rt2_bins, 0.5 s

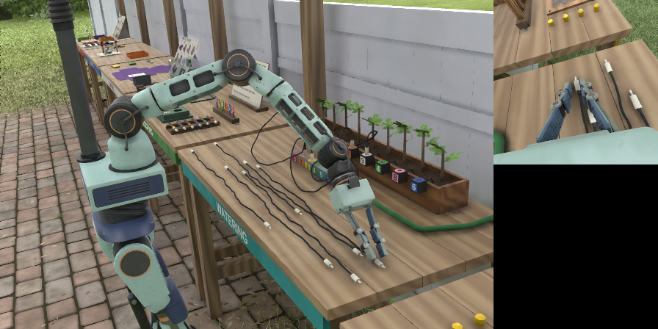R 515 -530 893, -1 -70 -71, -100 0 1, 21. Base. Camera -160 -1485 1595, 32 88 -36, 92 -38 -9

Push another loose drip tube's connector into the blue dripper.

0 128 126 120 128 128 128 216 128 128 128
